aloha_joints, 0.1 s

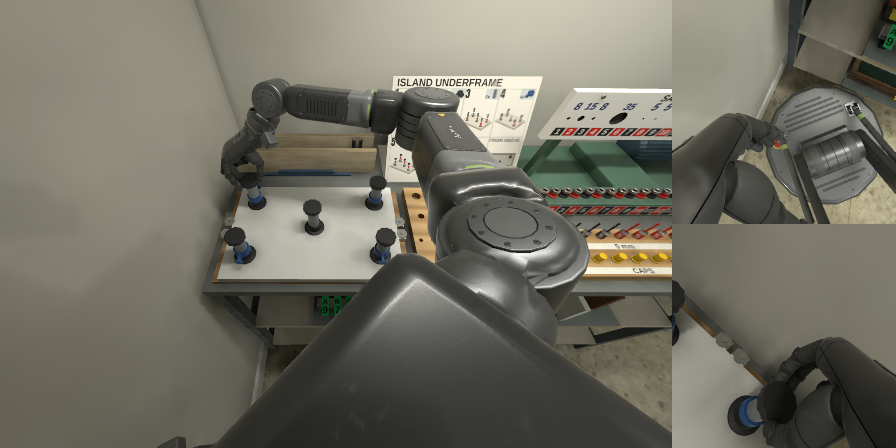R joints 73 52 -76 84 97 -56 -31, 539 -242 947, 0 0 -100, 57 82 0, 38, tips 14 20 124, 24 73 125, 7 73 125, -10 40 62, -21 39 56. L joints -35 10 -4 140 22 -102 28, 101 145 789, -61 -35 -71, -75 -2 66, 96, tips 15 12 123, 21 -106 124, 4 -106 125, -13 -107 122, -28 -104 102. Torso joints 335. Base. Head -46 54. Camera 47 -54 1417, 40 -42 -81, -72 -69 1
[-0.604, 0.179, -0.071, 2.440, 0.388, -1.778, 0.497, 1.00, 0.015, 0.012, 0.123, 0.021, -0.106, 0.124, 0.004, -0.106, 0.125, -0.013, -0.107, 0.122, -0.028, -0.104, 0.102, 1.272, 0.909, -1.325, 1.459, 1.692, -0.973, -0.533, 0.40, 0.014, 0.020, 0.124, 0.024, 0.073, 0.125, 0.007, 0.073, 0.125, -0.010, 0.040, 0.062, -0.021, 0.039, 0.056, 0.335, 0.000, 0.000, 0.000, -0.803, 0.942]

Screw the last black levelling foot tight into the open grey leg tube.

[-0.604, 0.179, -0.071, 2.440, 0.387, -1.778, 0.497, 1.00, 0.015, 0.012, 0.123, 0.021, -0.106, 0.124, 0.004, -0.106, 0.125, -0.013, -0.107, 0.122, -0.028, -0.104, 0.102, 1.295, 0.958, -1.390, 1.631, 1.338, -0.882, 0.109, 0.25, 0.017, 0.038, 0.120, 0.023, 0.063, 0.123, 0.006, 0.064, 0.122, -0.010, 0.040, 0.059, -0.021, 0.039, 0.054, 0.335, 0.000, 0.000, 0.000, -0.801, 0.939]
